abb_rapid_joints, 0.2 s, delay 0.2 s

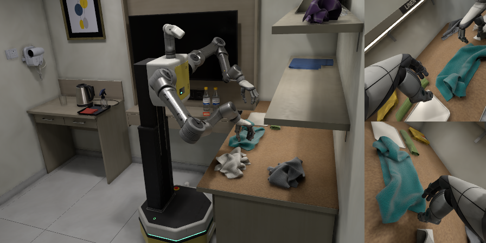R joints 46 45 -75 126 25 -65 55, 512 -44 70, -1 -1 -100, 76 65 -1, 42, tips 14 21 134, 25 80 136, 6 80 136, -11 80 132. L joints 53 98 -89 143 13 -33 77, 474 298 189, 11 -6 -99, -89 43 -12, 45, tips 14 -20 134, 25 -81 135, 7 -82 135, -11 -82 132. Torso joints 764. Base. Camera 883 -1788 887, -37 85 -36, 92 38 -7
T_ROB_R: MoveAbsJ [46.1,45.2,-75.1,126.3,24.9,-64.7,55.2], vmax, fine, tool0;
T_ROB_R: g_MoveTo 42.2;
T_ROB_R: Set_thumb [13.8,21.5,134.2];
T_ROB_R: Set_index [24.7,79.9,135.7];
T_ROB_R: Set_middle [6.4,79.8,135.5];
T_ROB_R: Set_ring [-11.2,79.9,131.8];
T_ROB_L: MoveAbsJ [53.0,97.8,-88.5,142.8,13.0,-32.6,76.7], vmax, fine, tool0;
T_ROB_L: g_MoveTo 45.2;
T_ROB_L: Set_thumb [13.6,-20.1,134.1];
T_ROB_L: Set_index [24.8,-81.4,135.2];
T_ROB_L: Set_middle [6.8,-81.7,134.8];
T_ROB_L: Set_ring [-11.3,-81.7,131.6];
Set_torso [764.1];
Set_base [0.0,0.0,0.0];

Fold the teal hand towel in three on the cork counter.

T_ROB_R: MoveAbsJ [48.7,46.7,-76.3,121.1,31.4,-54.7,45.3], vmax, fine, tool0;
T_ROB_R: g_MoveTo 41.9;
T_ROB_R: Set_thumb [13.4,21.2,134.3];
T_ROB_R: Set_middle [6.5,80.3,135.3];
T_ROB_L: MoveAbsJ [51.3,102.4,-87.4,140.5,10.4,-22.3,75.1], vmax, fine, tool0;
T_ROB_L: Set_thumb [13.3,-19.6,134.3];
T_ROB_L: Set_index [24.8,-82.0,135.1];
T_ROB_L: Set_ring [-11.3,-81.8,131.6];
Set_base [0.1,0.0,0.0];
